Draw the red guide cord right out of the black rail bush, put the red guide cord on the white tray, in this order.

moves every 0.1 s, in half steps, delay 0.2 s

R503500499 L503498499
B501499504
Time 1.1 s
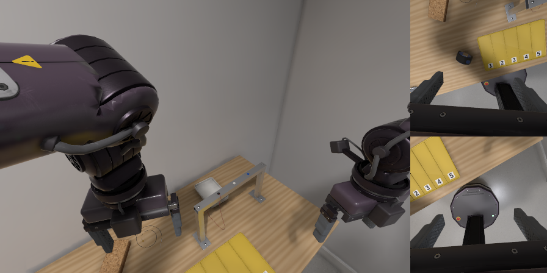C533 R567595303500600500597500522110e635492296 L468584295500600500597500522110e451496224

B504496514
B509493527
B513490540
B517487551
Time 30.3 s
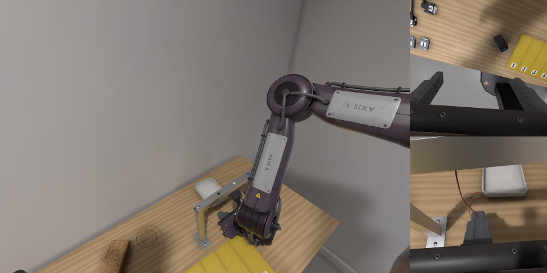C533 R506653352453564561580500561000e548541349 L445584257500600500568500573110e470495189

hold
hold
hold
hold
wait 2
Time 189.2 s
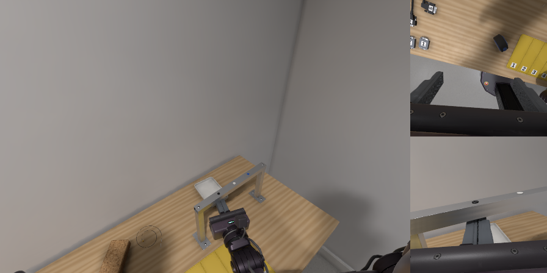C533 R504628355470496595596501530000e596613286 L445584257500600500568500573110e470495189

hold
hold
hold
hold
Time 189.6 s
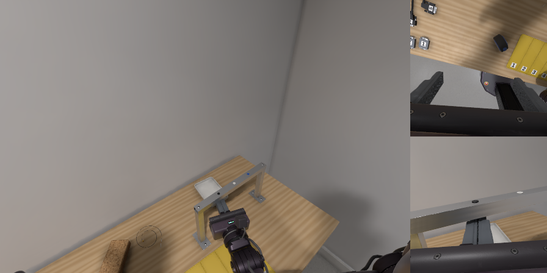C533 R504629355470496595596501530000e596613286 L445584257500600500568500573110e470495190

hold
hold
hold
hold
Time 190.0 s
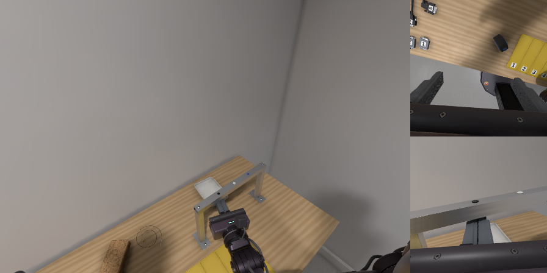C533 R504629355470496595596501530000e596613286 L445584257500600500568500573110e470495190

hold
hold
hold
hold
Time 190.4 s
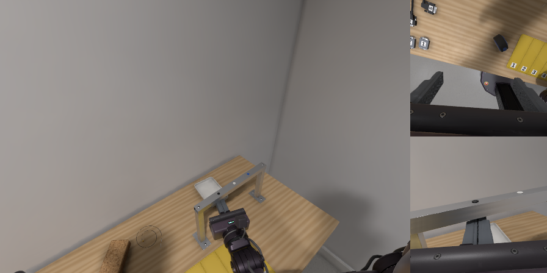C533 R504629355470496595596501530000e596613286 L445584257500600500568500573110e470495190

hold
hold
hold
hold
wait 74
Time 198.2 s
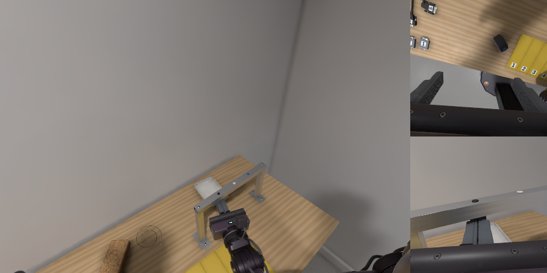C533 R504629355470496595596501530000e596613286 L445584257500600500568500573110e470495189

hold
hold
hold
hold
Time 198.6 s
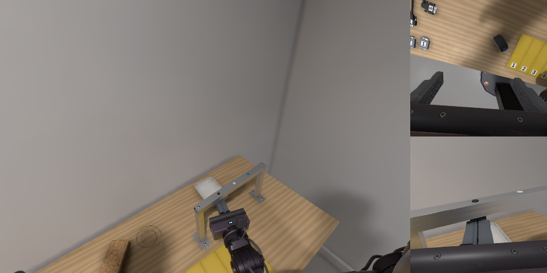C533 R504629355470496595596501530000e596613286 L445584257500600500568500573110e470495189

hold
hold
hold
hold
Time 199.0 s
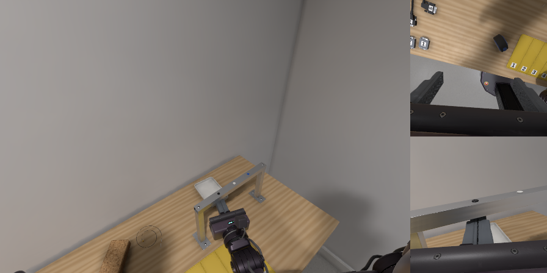C533 R504629355470496595596501530000e596613286 L445584257500600500568500573110e470495189

hold
hold
hold
hold
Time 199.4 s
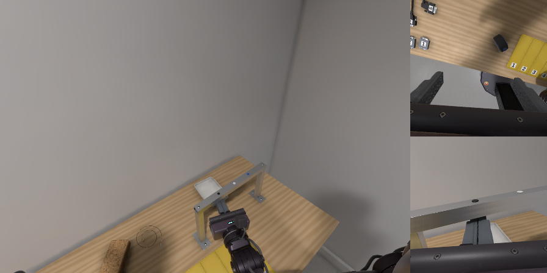C533 R504629355470496595596501530000e596613286 L445584257500600500568500573110e470495189

hold
hold
hold
hold
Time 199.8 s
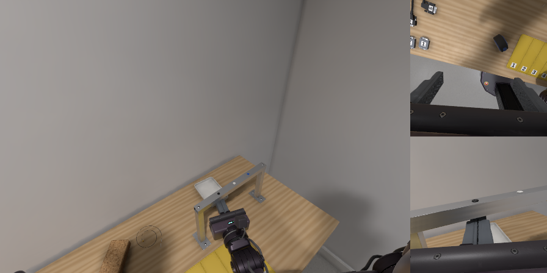C533 R504629355470496595596501530000e596613286 L445584257500600500568500573110e470495189

hold
hold
hold
hold
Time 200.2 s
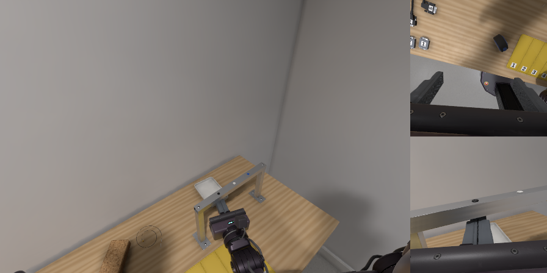C533 R504629355470496595596500530000e596613286 L445584257500600500568500573110e470495189

hold
hold
hold
hold
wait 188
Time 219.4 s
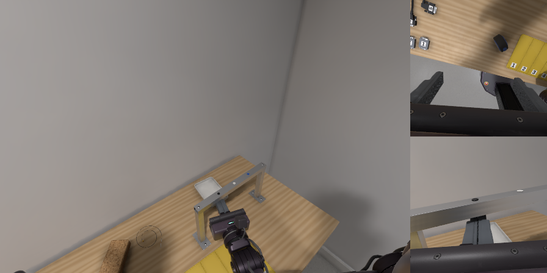C533 R504629355470496595596500530000e596613286 L445584257500600500568500573110e470495189

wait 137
R504506501
hold
hold
hold
hold
hold
hold
hold
hold
hold
hold
hold
hold
hold
hold
hold
hold
hold
hold
hold
hold
hold
hold
hold
hold
hold
hold
hold
hold
hold
hold
hold
hold
hold
hold
hold
hold
hold
hold
hold
hold
hold
hold
hold
hold
hold
hold
hold
hold
hold
hold
hold
hold
hold
hold
hold
hold
hold
hold
hold
R504496501
R504490501498500499511
R504488501
hold
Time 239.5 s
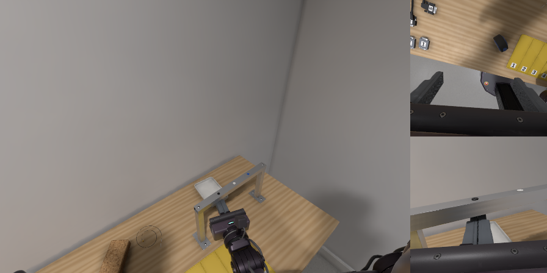C533 R504629355470498595595500530000e596613285 L445584257500600500568500573110e470495189

hold
hold
hold
hold
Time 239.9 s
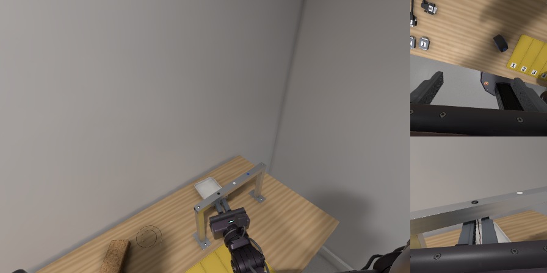C533 R504628355470497595596500530011e597613286 L445584257500600500568500573110e470495189

hold
hold
hold
hold
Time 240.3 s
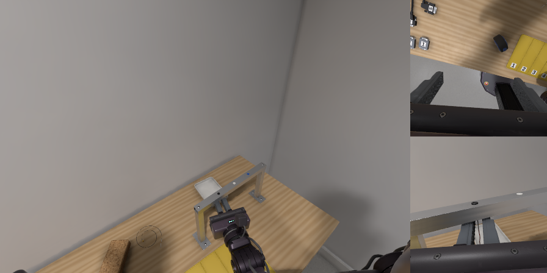C533 R504628356470497595596500530011e597613286 L445584257500600500568500573110e470495189

hold
hold
R502498501500500500489
hold
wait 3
